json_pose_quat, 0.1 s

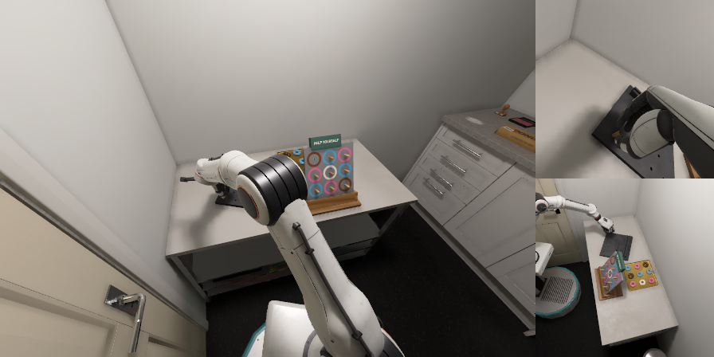R 627 466 74, 0 -4 -100, 100 9 -1, 16, tips 21 48 176, 33 85 178, 9 85 178, -14 57 94, -30 55 84. Base. Head 8 45. Camera 23 170 799, 71 9 -70, 13 -99 0
{"arm": {"position": [0.627, 0.466, 0.074], "rotation": [0.011, 0.675, 0.738, -0.015], "gripper": 0.016, "thumb": [0.021, 0.048, 0.176], "index": [0.033, 0.085, 0.178], "middle": [0.009, 0.085, 0.178], "ring": [-0.014, 0.057, 0.094], "little": [-0.030, 0.055, 0.084]}, "base": [0.000, 0.000, 0.000], "head": [0.135, 0.777]}

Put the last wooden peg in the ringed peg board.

{"arm": {"position": [0.627, 0.466, 0.070], "gripper": 0.014, "thumb": [0.021, 0.050, 0.176], "index": [0.033, 0.083, 0.178], "middle": [0.009, 0.083, 0.178]}}
